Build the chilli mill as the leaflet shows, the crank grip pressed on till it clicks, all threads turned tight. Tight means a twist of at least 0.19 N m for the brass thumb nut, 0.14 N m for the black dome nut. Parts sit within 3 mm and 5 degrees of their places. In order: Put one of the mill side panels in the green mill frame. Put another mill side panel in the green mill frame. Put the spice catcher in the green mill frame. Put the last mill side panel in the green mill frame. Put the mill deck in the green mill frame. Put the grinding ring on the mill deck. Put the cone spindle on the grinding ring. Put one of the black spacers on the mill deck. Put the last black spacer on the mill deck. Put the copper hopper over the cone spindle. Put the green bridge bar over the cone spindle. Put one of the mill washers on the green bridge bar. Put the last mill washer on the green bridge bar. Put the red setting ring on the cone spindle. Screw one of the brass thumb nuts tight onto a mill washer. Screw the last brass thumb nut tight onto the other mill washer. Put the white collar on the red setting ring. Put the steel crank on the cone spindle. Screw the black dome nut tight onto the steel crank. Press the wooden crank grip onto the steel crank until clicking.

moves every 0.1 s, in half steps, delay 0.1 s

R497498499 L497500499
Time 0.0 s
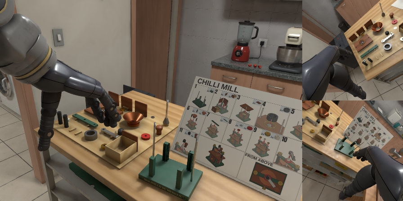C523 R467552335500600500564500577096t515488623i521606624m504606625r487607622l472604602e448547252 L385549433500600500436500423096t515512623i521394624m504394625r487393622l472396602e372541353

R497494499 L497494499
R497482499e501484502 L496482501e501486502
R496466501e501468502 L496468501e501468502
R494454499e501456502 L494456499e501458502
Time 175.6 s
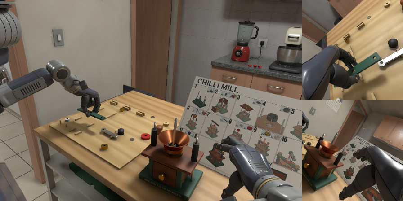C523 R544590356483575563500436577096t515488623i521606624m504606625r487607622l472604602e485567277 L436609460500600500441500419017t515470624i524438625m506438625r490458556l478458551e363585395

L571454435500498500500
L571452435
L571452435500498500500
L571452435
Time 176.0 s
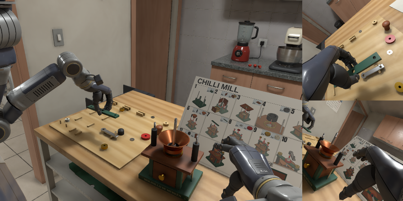C523 R544590356483575563500436577096t515488623i521606624m504606625r487607622l472604602e485567277 L455598444500600500443500418017t515470624i524438625m506438625r490458556l478458551e381591396

L569454436500498500500
L569454436
L570452438500498500500
L570452438500496500500
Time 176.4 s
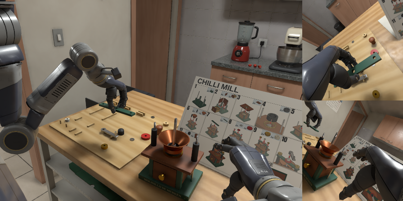C523 R544590355483575563500436577096t515488623i521606624m504606625r487607622l472604602e485567277 L471587430500600500444500417017t515470624i524438625m506438625r490458556l478458551e405592388

L570452438
L570452438500498500500e582460450
L569452436
L569452436499498498500e566450447
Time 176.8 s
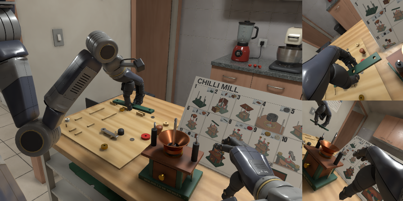C523 R544590355483575563500436576096t515488623i521606624m504606625r487607622l472604602e485567277 L485578418500600501446500416017t515470624i524438625m506438625r490458556l478458551e425585377

L570452438e559438431
L570452438500498500500e549426419
L567456438500498500500e540426431
L565460441499498498500e538436458
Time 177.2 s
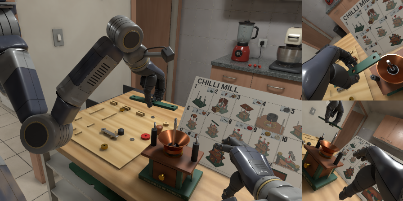C523 R544590355483575563500436576096t515488623i521606624m504606625r487607622l472604602e485567277 L503567402499600501448500415017t515470624i524438625m506438625r490458556l478458551e438571363

L555478452499498498500
L541504463500498500500
L526526477500498500500
L512538488
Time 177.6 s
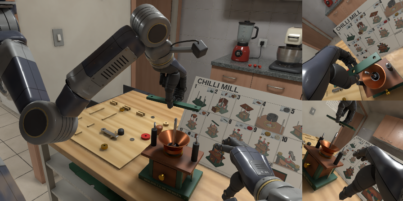C523 R544590355483575563500436576096t515488623i521606624m504606625r487607622l472604602e485567277 L516563390499600501449500414017t515470624i524438625m506438625r490458556l478458551e444561356

L502534496
hold
L496502500
L496498500
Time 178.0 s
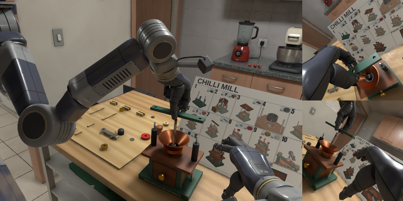C523 R544590355483575563500436576096t515488623i521606624m504606625r487607622l472604602e485567277 L518569389499600501450500414017t515470624i524438625m506438625r490458556l478458551e442564357

hold
hold
hold
L496496505
hold
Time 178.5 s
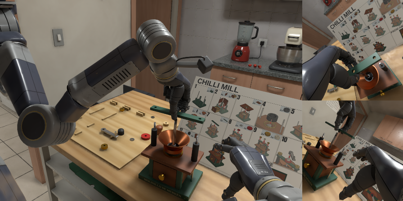C523 R544590355483575563500436576096t515488623i521606624m504606625r487607622l472604602e485567277 L518569389499600501449500414017t515470624i524438625m506438625r490458556l478458551e442564357

L497498502
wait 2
L496500500
L497504499501500502500
L498506501
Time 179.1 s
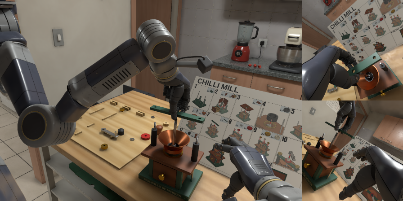C523 R544590355483575563500436576096t515488623i521606624m504606625r487607622l472604602e485567277 L518569389499600500449500414017t515470624i524438625m506438625r490458556l478458551e442564357

L498506501501500502500
L498506501
L497506502
L496506500
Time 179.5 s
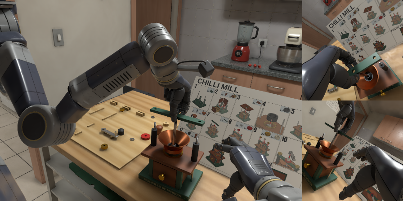C523 R544590355483575563500436576096t515488623i521606624m504606625r487607622l472604602e485567277 L519571389498600501449500414017t515470624i524438625m506438625r490458556l478458551e442565358

L496506500
L497506502
L497506502
hold
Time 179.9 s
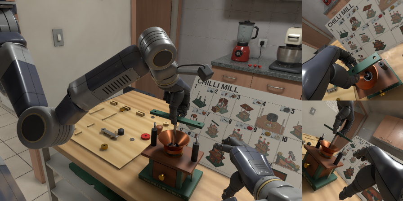C523 R544590355483575563500436576096t515488623i521606624m504606625r487607622l472604602e485567277 L518573389498600501449500414017t515470624i524438625m506438625r490458556l478458551e441566358

L498500501
hold
hold
hold
L496506500
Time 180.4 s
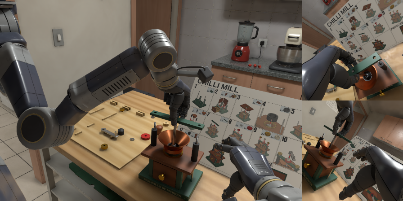C523 R544590355483575563500436576096t515488623i521606624m504606625r487607622l472604602e485567277 L519574389498600501449500414017t515470624i524438625m506438625r490458556l478458551e440566358

L496516500503500498500
L496520500506500499500
L497518502
L497510502502500499500
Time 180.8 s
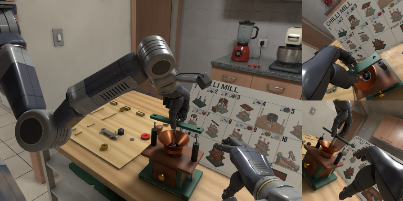C523 R544590355483575563500436576096t515488623i521606624m504606625r487607622l472604602e485567277 L518577389499600503449502414017t515470624i524438625m506438625r490458556l478458551e439568359

hold
hold
hold
L498500501
L498502501499502498500m500509496r500499500
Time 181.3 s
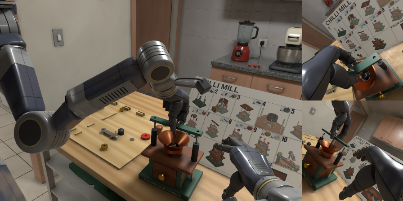C523 R544590355483575563500436576096t515488623i521606624m504606625r487607622l472604602e485567277 L518579389499600505449503414017t515470624i524438625m506438625r490458556l478458551e438569359

L497504502
L497506502
L498506501
L497504499
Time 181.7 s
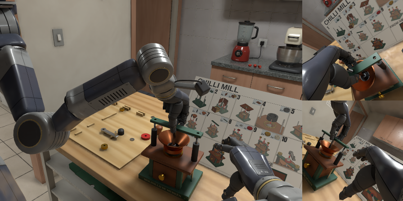C523 R544590355483575563500436576096t515488623i521606624m504606625r487607622l472604602e485567277 L519580389499600504449503414017t515470624i524438625m507438625r490457556l478458551e437570360

L496504500
L497506502
L497504502
hold
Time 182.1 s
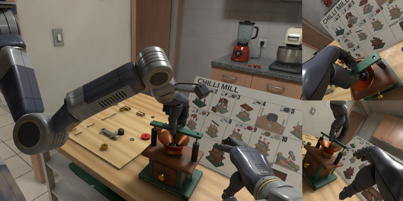C523 R544590355483575563500436576096t515488623i521606624m504606625r487607622l472604602e485567277 L519582389499600504449503414017t515470624i524438625m507438625r490457556l478458551e436571360

hold
hold
L498510501
L498522501
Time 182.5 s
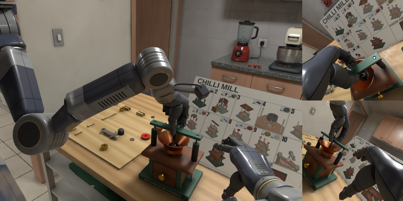C523 R544590355483575563500436576096t515488623i521606624m504606625r487607622l472604602e485567277 L519582389500600504449503414017t515470624i524438625m507438625r490457556l478458551e436571360

L497522502500498500500
L497516502t501488497i498506498m499507497
Lt500496499i499502499m500502499
Lt500501500i500499500m500499500
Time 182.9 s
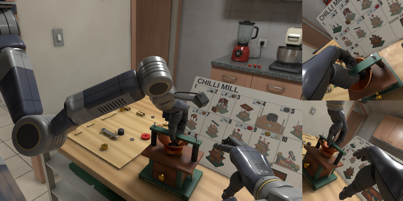C523 R544590355483575563500436576096t515488623i521606624m504606625r487607622l472604602e485567277 L519587389499600504449503414017t515471624i523438625m506438625r490457556l478458551e435572361

Lt500502500i501498500m500498500
Lt500503500i501497500m500497500
Lt500504500i500496500m500496500
Lt500506500i500493500m500493500r500501502l500500503
Lt500504500r500502506l500501503
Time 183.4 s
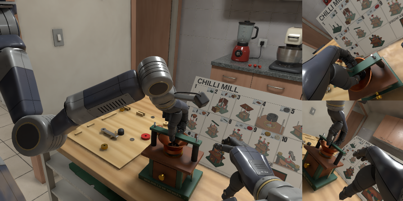C523 R544590355483575563500436576096t515488623i521606624m504606625r487607622l472604602e485567277 L519587389499600504449503414024t515474624i524435625m507435625r490457556l478458551e435572361

Lt500502500r500501504l501502506
Ll500501503
Lr500502503l500500503
Lr500502504l500500502
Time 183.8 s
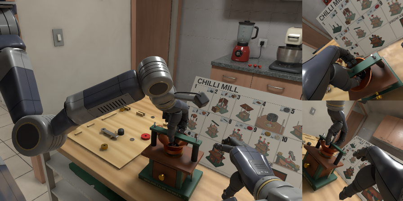C523 R544590355483575563500436576096t515488623i521606624m504606625r487607622l472604602e485567277 L519587389499600504449503414034t515478624i524429625m506429625r490459561l479460556e435572361

hold
Lr500500502
Ll500500501
Lr500499501
L497484502e506490491
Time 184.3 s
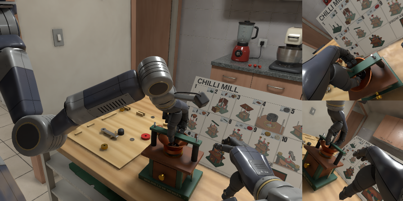C523 R544590355483575563500436576096t515488623i521606624m504606625r487607622l472604602e485567277 L519587389499600504449503414034t515478624i524429625m506429625r490461565l478460558e435572361

L497468502l501501501
L497462499
L497464502
L497476502
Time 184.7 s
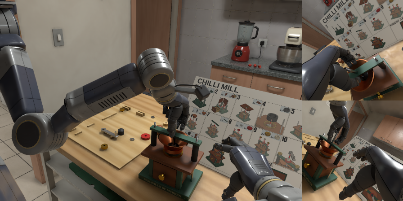C523 R544590355483575563500436576096t515488623i521606624m504606625r487607622l472604602e485567277 L519583389499600504449503414034t515478624i524429625m506429625r490460566l479461559e437570359

hold
hold
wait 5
L498500501t500501501i499498501
Lt500508501i498489502m499509494
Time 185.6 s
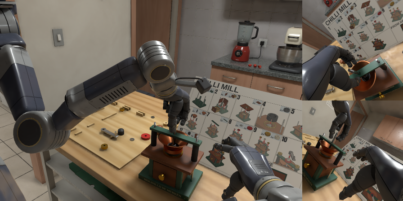C523 R544590355483575563500436576096t515488623i521606624m504606625r487607622l472604602e485567277 L519579389499600504449503414034t515478624i524429625m506429625r490460566l479461560e438569359

L496500500t500520502i496478502m498520479
Lt500528499i494472499m499526461
Lt500526497i494477496m501517458
Li495487497
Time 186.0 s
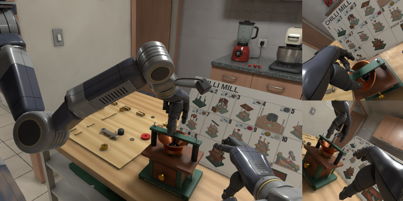C523 R544590355483575563500436576096t515488623i521606624m504606625r487607622l472604602e485567277 L519579389499600504449503414048t515491626i521412628m504445611r490460566l479461560e437569359

hold
Lm500500496
hold
hold
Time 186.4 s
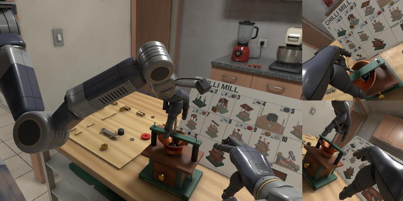C523 R544590355483575563500436576096t515488623i521606624m504606625r487607622l472604602e485567277 L518579389499600504449503414071t515512623i515395623m506456575r490460566l479461560e437569359

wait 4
L497470507499504498500
L496444517499506498500t500491501i499510502
L492448533498510501500t500484501i499518498
L488468550498514501500t500484498i500517496
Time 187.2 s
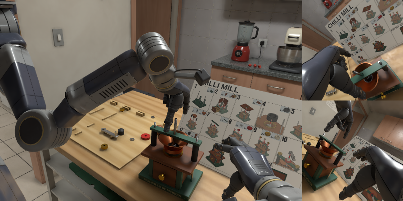C523 R544590355483575563500436576096t515488623i521606624m504606625r487607622l472604602e485567277 L518573390500600504447503415069t515510623i515397624m506456574r490460566l479461560e440567359

L485500570500516500500t500487492i500514487
L483526588500516500500t501487483i501512485e496524531
L480538594499516498500t501490486i501511489
L480542594499516498500t501489490i502510495
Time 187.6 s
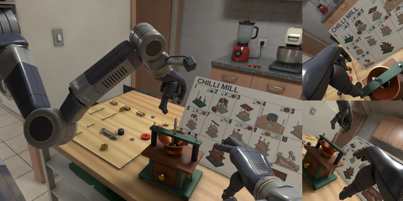C523 R544590355483575563500436576096t515488623i521606624m504606625r487607622l472604602e485567277 L516572405500600503438502422036t516490616i515420613m506456574r490460566l479461560e441569364

L481546596500516500500t501489496i501508499
L481546596500516500500t500498499i501504499
L481546596499516498500t500500499i500502500
L481544596499518498500t500499500i500501500
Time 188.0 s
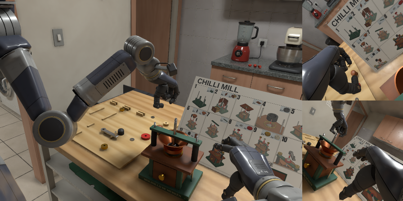C523 R544590355483575563500436576096t515488623i521606624m504606625r487607622l472604602e485567277 L512582426500600502428501430019t517478606i517430608m506456574r490460566l479461560e439575373

L480544594500518500500e506508541
L480546594500516500500t500496500e511504540
L481546596499516498500t500498499i500504499l500500499e512502547
L481546596499516498500t500498500i500501500l500499500
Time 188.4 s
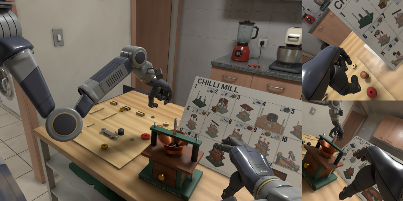C523 R544590355483575563500436576096t515488623i521606624m504606625r487607622l472604602e485567277 L509592447500600501420501440018t517477606i517431608m506456574r490460566l479461560e440578383

L482544593500516500500t500497499i500503499l500500499
L482544593500516500500t501500500i500499500l500500501
L481546596500516500500
L482546593500516500500
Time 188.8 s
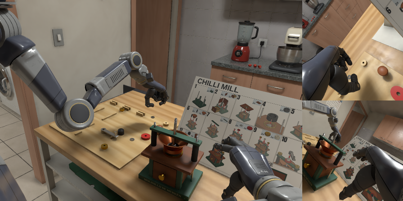C523 R544590355483575563500436576096t515488623i521606624m504606625r487607622l472604602e485567277 L505603468500600500413500451014t517474606i517433607m506457574r490460566l479461559e443577396

L482542589502516499500t500500501
L485538582502516499500e513472572
L487530567500512500500
L491520546500508500500
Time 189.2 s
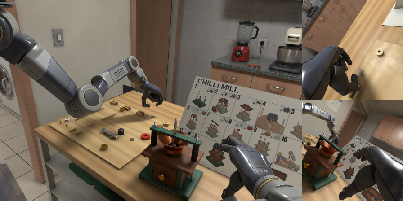C523 R544590356483575563500436577096t515488623i521606624m504606625r487607622l472604602e485567277 L502613488500600500407499462015t517475607i517432607m506456574r490460566l479461560e446572412

L493510523502504499500
hold
hold
hold
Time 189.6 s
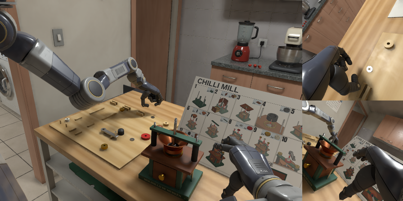C523 R544590356483575563500436577096t515488623i521606624m504606625r487607622l472604602e485567277 L501616495500600500406500466015t517474607i517432607m506456574r490460566l479461560e446569418

hold
hold
L499500498
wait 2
L499498498
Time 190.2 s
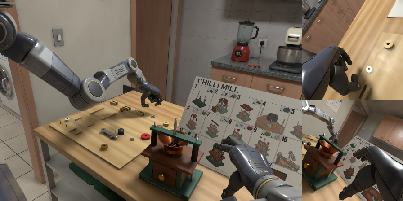C523 R544590356483575563500436577096t515488623i521606624m504606625r487607622l472604602e485567277 L501616494500600500406500466015t517474607i517432607m506456574r490460566l479461560e446570418

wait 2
L503516482
L510534466
L510540466
L504538476
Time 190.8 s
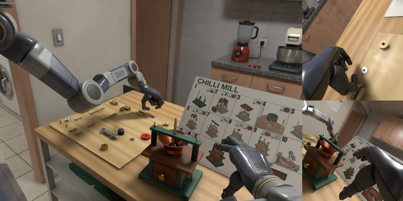C523 R544590356483575563500436577096t515488623i521606624m504606625r487607622l472604602e485567277 L502620491500600500406500466015t517474607i517432607m506456574r490460566l479461560e445572415

L502532487
L499524494
hold
L497502499
